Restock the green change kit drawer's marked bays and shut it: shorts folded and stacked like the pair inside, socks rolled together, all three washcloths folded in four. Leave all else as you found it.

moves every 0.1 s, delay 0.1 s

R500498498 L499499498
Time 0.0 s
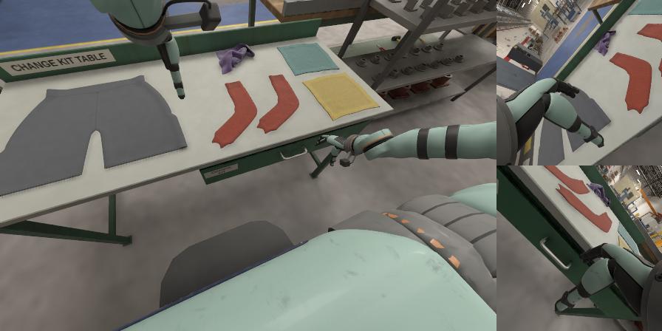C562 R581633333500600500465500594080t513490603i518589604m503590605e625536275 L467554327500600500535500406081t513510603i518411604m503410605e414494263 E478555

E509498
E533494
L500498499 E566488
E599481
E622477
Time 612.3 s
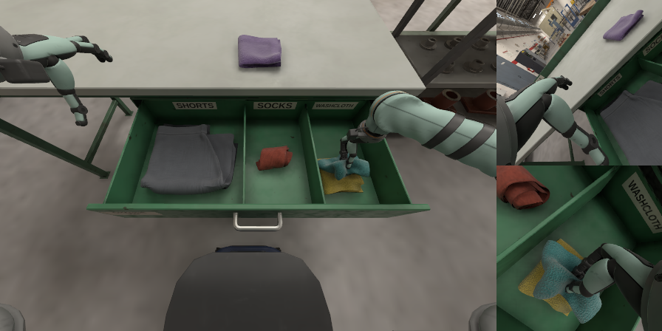C565 R577620306499581441501559581009t510517605i518537604m503539606e623558254 L433554311500600509500509400081t513531589i518390590m503390591e373548257 E500545

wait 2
R500496499501500500500
R501494499502500500500
R502490500505500500500
R502487500508500500500
R502485500510500500500
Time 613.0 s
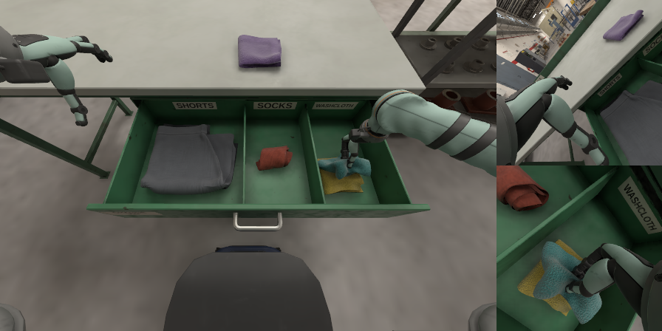C565 R577618306500584445501555584009t510517605i518537604m503540606e624556253 L433554311500600509500509400081t513531589i518390590m503390591e373548257 E500545

R502484502512500500500
R501485504513500500500
R500486505513500501500
R500488506514500501500
R500489508514500500500
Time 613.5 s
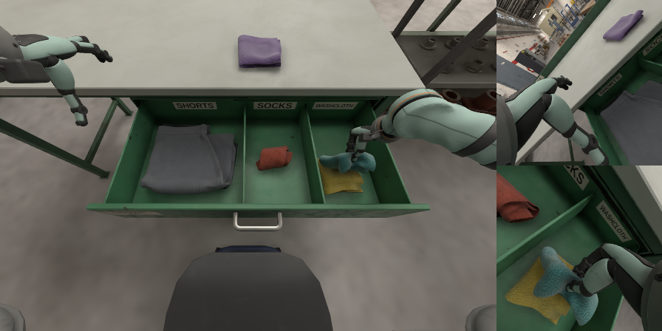C565 R578611309500594465501535594009t510519605i518539604m503541607e627551247 L433554311500600509500509400081t513531589i518390590m503390591e373548257 E500545

R499491509514500500500i495474483
R499493510514500500500
R500495511511500500500
R500497512508500500500
R500499513506500500500
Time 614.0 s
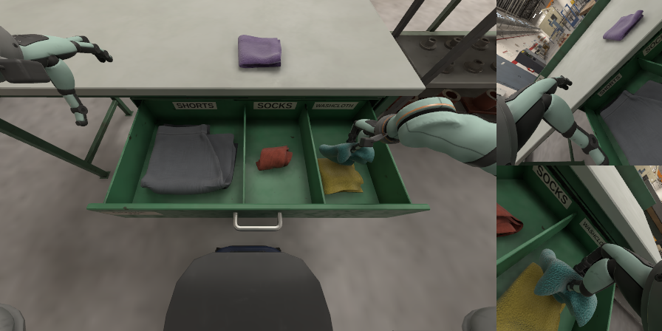C565 R578608315500599489502511599008t510520605i518541605m503542608e629550243 L433554311500600509500509400081t513531589i518390590m503390591e373548257 E500545

R500500513506500500500
R499499514506500500500
R500499515506500500500
R500499515506500500500
R499499514506500500500
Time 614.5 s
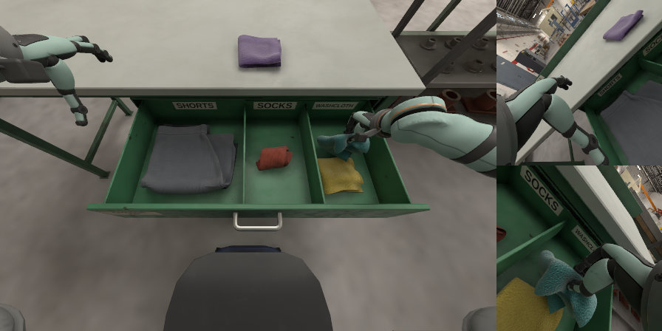C565 R578608324500600500502500600008t510521605i518541605m503542608e627555245 L433554311500600509500509400081t513531589i518390590m503390591e373548257 E500545

R499500514505500500500
R500501514504500500500
R500503513503500500500
R500504512503500500500
R499505511
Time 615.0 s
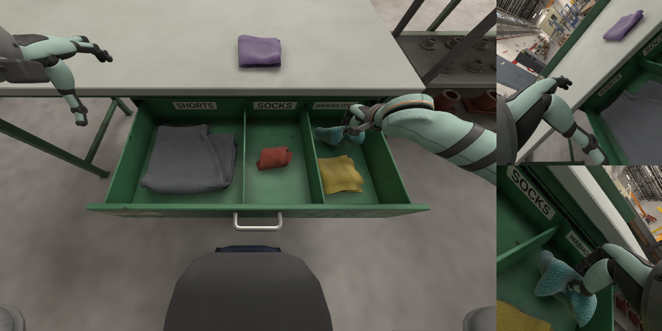C565 R578609333500600507502493600008t510521604i518541605m503543608e625560248 L433554311500600509500509400081t513531589i518390590m503390591e373548257 E500545

R499505509502500500500
R499503506502500500500
R500501503
hold
R500499500501500500500
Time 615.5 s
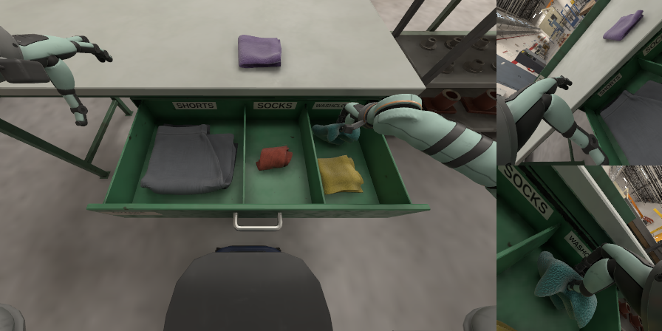C565 R578612337500600509502491600008t510521604i518541605m503543608e623564251 L433554311500600509500509400081t513531589i518390590m503390591e373548257 E500545

hold
R500498499501500500500
hold
hold
R500498499501500500500
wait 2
R500496497
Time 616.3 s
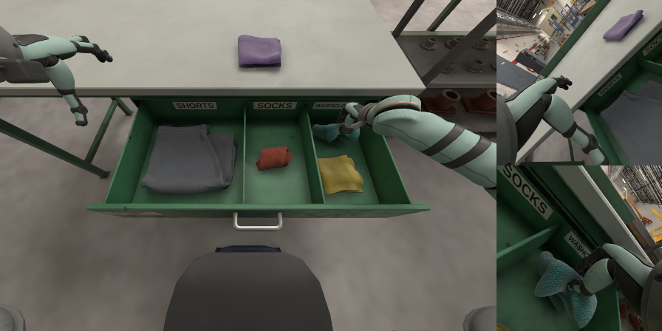C565 R578612338500599510502490599008t510521604i518541605m503543608e623564251 L433554311500600509500509400081t513531589i518390590m503390591e373548257 E500545

R500492495
R500486493
R500482490
R500477488
R500473489
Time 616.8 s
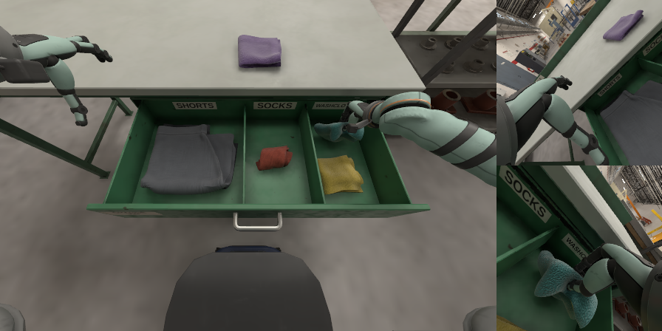C565 R578608335500599511502489599008t510521604i518541605m503543608e625561249 L433554311500600509500509400081t513531589i518390590m503390591e373548257 E500545

R500470492
R500470494
R500469495
R500467495
R500467496
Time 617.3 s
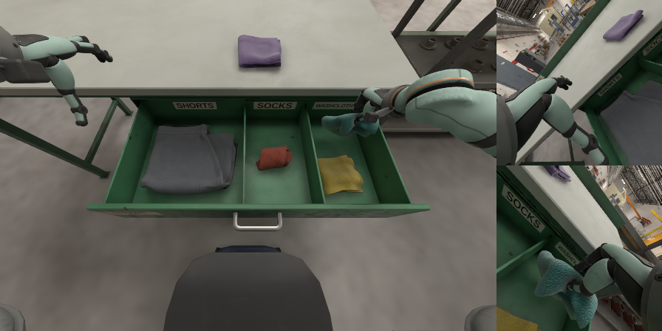C565 R578592331501599510502490599008t510521604i518541605m503543608e627550247 L433554311500600509500509400081t513531589i518390590m503390591e373548257 E500545

R500468497
R500469497
R500470498
R500471499
R500472501501500500500
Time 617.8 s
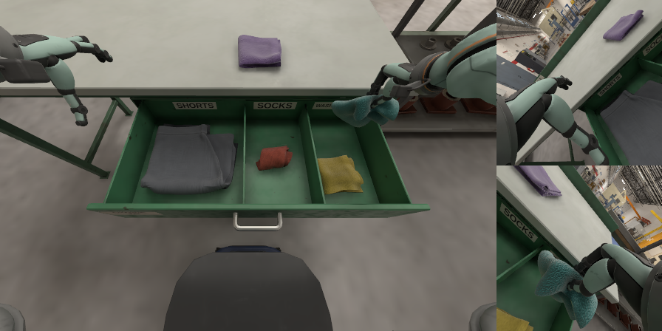C565 R578575330500599510502490599008t510521604i518541605m503543608e628541246 L433554311500600509500509400081t513531589i518390590m503390591e373548257 E500545

R499473507502500500500
R499473513503500500500
R500473519503500500500
R499475523503500500500
R499479525503500500500
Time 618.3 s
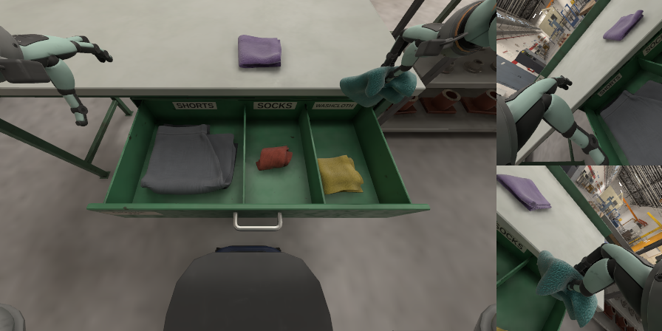C565 R578560337500599513502487599008t510521604i518541605m503543608e624540255 L433554311500600509500509400081t513531589i518390590m503390591e373548257 E500545

R499483526504500500500
R499490526504500500500t508542479
R499495526504500500500
R500498526504500500500
R500499527504500500500
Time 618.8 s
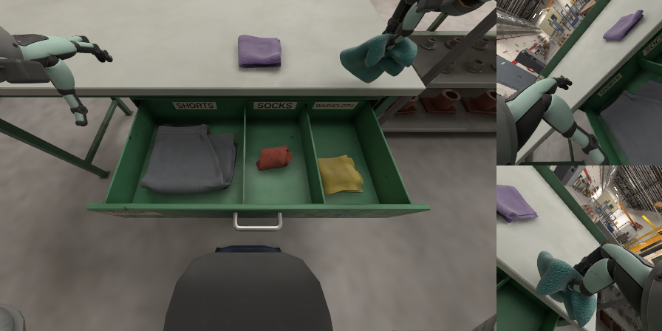C565 R578554351500598518502482598008t510521604i518541605m503543608e618542264 L433554311500600509500509400081t513531589i518390590m503390591e373548257 E500545

R499500529505500499500
R499500530505500499500
R499500529505500500500
R499500528505500500500
R500502526505500500500
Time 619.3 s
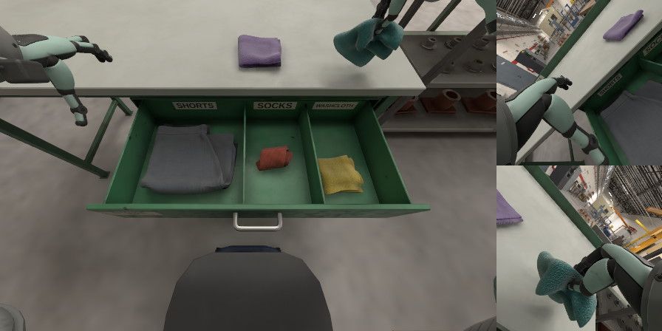C565 R578554367501597524502476597008t510521604i519541605m503543608e610546274 L433554310500600509500509400081t513531589i518390590m503390591e373548257 E500545

R500504523505500500500
R500509519504500500500
R500512514504500500500
R500510508
R500506504502500500500
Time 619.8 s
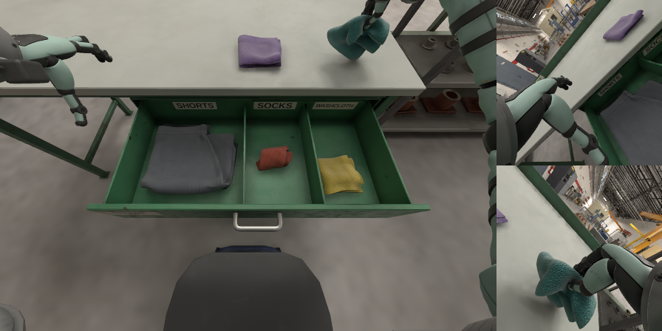C565 R578559380501596529502471596008t510522604i519541605m503543608e603549279 L433554310500600509500509400081t513531589i518390590m503390591e373548257 E500545

hold
R500499499
hold
R500498499501500500500
hold
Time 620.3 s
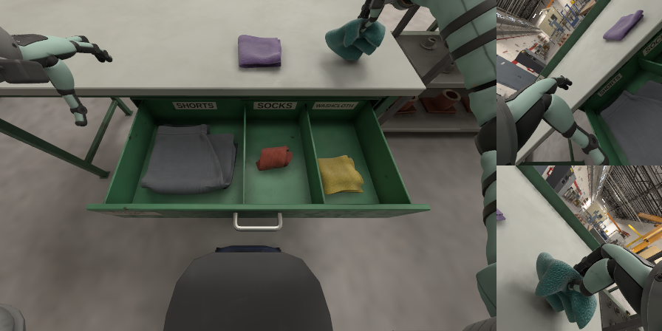C565 R578561382501595530502470595008t510522604i519541605m503543608e602550280 L433554310500600509500509400081t513531589i518390590m503390591e373548257 E500545

hold
hold
hold
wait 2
R500499498
R500501497
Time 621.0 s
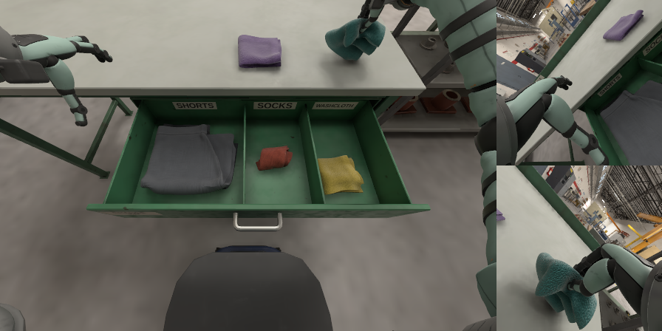C565 R578561382501595531502469595008t510522604i519541605m503543608e602550280 L433554310500600509500509400081t513531589i518390590m503390591e373548257 E500545

R500503495500500500500
R500504493499500500500
R500505491499500500500
R501506490498500500500
R500506490
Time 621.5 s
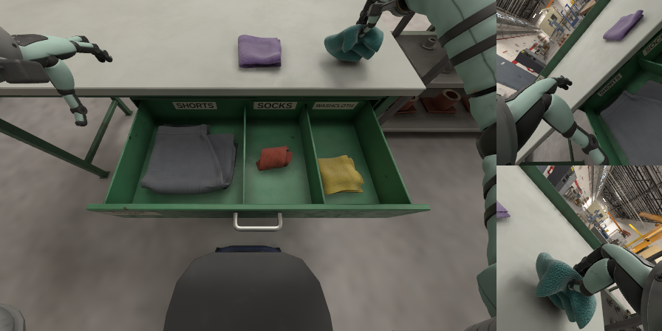C565 R578564379501596529502471596008t510522604i519541605m503543608e604551278 L433554310500600509500509400081t513531589i518390590m503390591e373548257 E500545

R500505490498500500500
R500505489497500500500
R500505489497500500500
R500504489497499500500
R500504488496499501500
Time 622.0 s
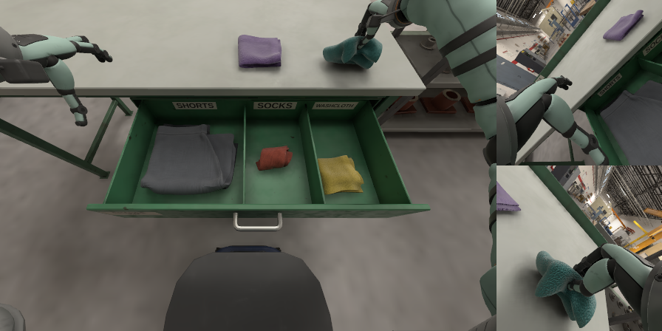C565 R578568374501597525502475597008t510521604i519541605m503543608e607553276 L433554310500600509500509400081t513531589i518390590m503390591e373548257 E500545

R501504488496500501500
R501503489496500500500
R500503489496500500500
R500504489495500500500
R501505490494500500500i495473483
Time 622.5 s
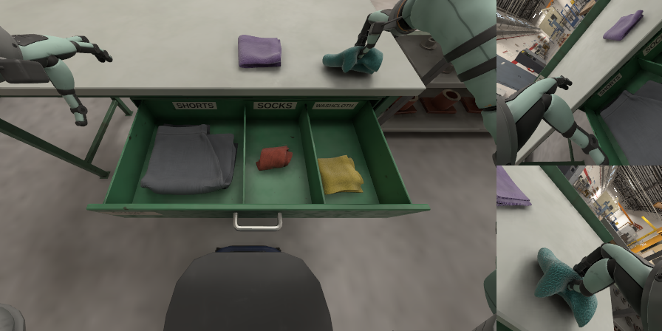C565 R578571368500598517502483598008t510521604i518541605m503543608e609553273 L433554310500600509500509400081t513531589i518390590m503390591e373548257 E500545

R500505490494500500500
R500504490495500500500
R500503492496500500500
R500502494496500500500
R500500496
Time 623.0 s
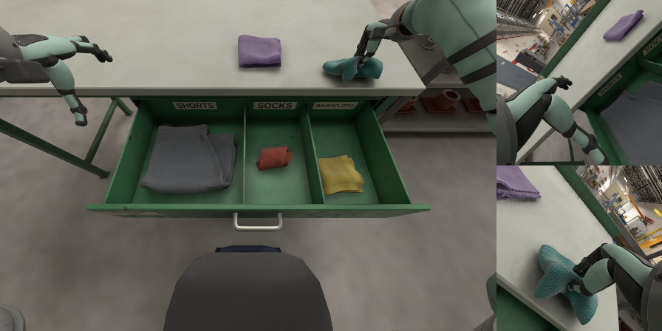C565 R578574363500600508502492600008t510520605i518540605m503542608e610552272 L433554310500600509500509400081t513531589i518390590m503390591e373548257 E500545

R500499498499500500500
hold
hold
R500497498498500500500
R500496498496500500500
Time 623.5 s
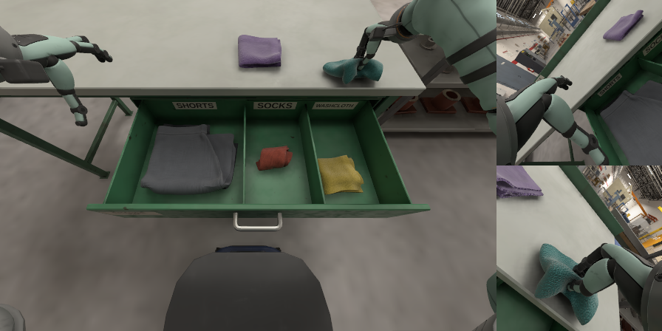C565 R578575362500600505502495600008t510520605i518540605m503542607e610552272 L433554310500600509500509400081t513531589i518390590m503390591e373548257 E500545

R500494498494500500500
R500492497491500500500
R500492496489500500500
R500491496488500500500
R500492496487500499500t508544478
